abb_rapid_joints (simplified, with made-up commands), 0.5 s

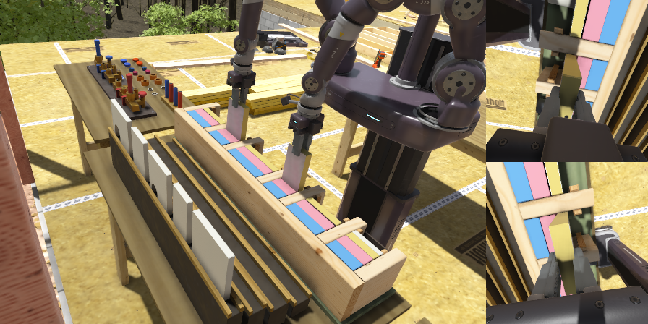R joints 60 34 28 112 3 5 -152, 217 -456 289, 1 0 -100, -100 1 -1, 23. L joints -60 17 60 85 0 18 150, 223 -94 289, 0 1 -100, 100 -1 0, 23. Torso joints 961. Base. Camera 931 557 841, -50 -67 -55, -83 55 10
T_ROB_R: MoveAbsJ [59.6,33.9,28.4,111.9,2.8,5.3,-151.7], v10, fine, tool0;
T_ROB_R: g_MoveTo 22.7;
T_ROB_L: MoveAbsJ [-60.0,16.6,60.4,84.8,-0.4,18.4,150.0], v10, fine, tool0;
T_ROB_L: g_MoveTo 23.2;
Set_torso [961.2];
Set_base [0.0,0.0,0.0];

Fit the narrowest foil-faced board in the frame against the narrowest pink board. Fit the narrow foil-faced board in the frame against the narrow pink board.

T_ROB_R: MoveAbsJ [58.8,41.5,36.0,101.1,6.5,0.9,-154.6], v150, fine, tool0;
T_ROB_R: g_MoveTo 17.4;
T_ROB_L: MoveAbsJ [-59.5,28.1,62.2,77.1,-0.6,12.8,149.7], v150, fine, tool0;
T_ROB_L: g_MoveTo 17.4;
Set_base [0.0,-0.1,0.0];
